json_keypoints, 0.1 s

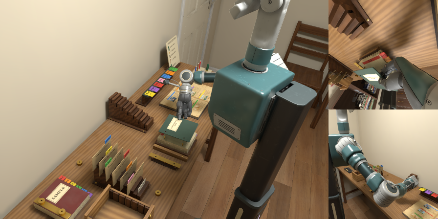R 369 -88 110, -62 78 -8, 1 -10 -99, 0, tips 15 39 124, 24 53 125, 6 53 125, -10 43 56, -22 42 51. Base. Camera -276 758 955, 53 -60 -60, -70 -71 9
{"arm": {"points": [443.5, -181.5, 119.8, 368.8, -87.1, 119.8, 368.9, -89.1, 99.9], "thumb": [15.0, 39.5, 124.0], "index": [23.5, 52.9, 124.9], "middle": [5.8, 53.1, 124.8], "ring": [-9.9, 43.2, 56.1], "little": [-21.8, 41.7, 50.8]}, "base": [0.0, 0.0, 0.000]}

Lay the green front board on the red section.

{"arm": {"points": [443.1, -181.8, 116.4, 368.4, -87.4, 115.2, 368.7, -89.5, 95.3], "thumb": [17.5, 52.4, 119.1], "index": [22.7, 48.3, 123.4], "middle": [5.6, 48.7, 123.0], "ring": [-10.0, 43.5, 56.0], "little": [-21.4, 41.7, 50.7]}}
